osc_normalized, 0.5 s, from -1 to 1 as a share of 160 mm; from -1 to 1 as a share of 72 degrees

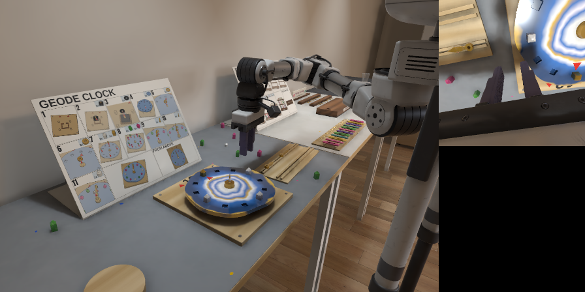R 526 224 99, 1 0 -100, -29 96 0, 28. Base. Camera -14 777 426, 71 -59 -38, -63 -77 1

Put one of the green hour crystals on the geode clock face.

[0.549, -0.378, -0.037, -0.006, 0.007, 0.217, 0.50, 0.000, 0.000, 0.000]
